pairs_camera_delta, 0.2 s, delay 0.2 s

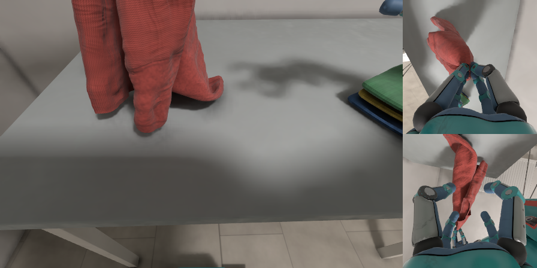R 191 -175 188, -84 26 48, -40 31 -86, 64, tips 0 -39 123, 39 0 123, 0 38 123, -39 0 123. L -82 -317 87, -11 32 94, -66 -73 17, 1, tips 0 6 124, 7 0 128, 0 -9 125, -8 0 125. Base. Head 0 48. Camera 253, 0 -67 -74

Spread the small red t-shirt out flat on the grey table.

R: position x=-6 y=-5 z=+1 rotation rx=-3.3 ry=-3.8 rz=+9.7 grip=+1 thumb thumb_x=+0 thumb_y=+0 thumb_z=+0 index index_x=+0 index_y=+0 index_z=+1 middle middle_x=+0 middle_y=+0 middle_z=+1 ring ring_x=+0 ring_y=+0 ring_z=+0 | L: position x=+8 y=-39 z=-32 rotation rx=+1.0 ry=-1.0 rz=-1.1 grip=-1 thumb thumb_x=+0 thumb_y=-30 thumb_z=-25 index index_x=-49 index_y=+0 index_z=-44 middle middle_x=+0 middle_y=+40 middle_z=-39 ring ring_x=+40 ring_y=+0 ring_z=-40 | base forward=+0 left=+0 turn_left=+0.0 | head pan=+0.0 tilt=-0.1
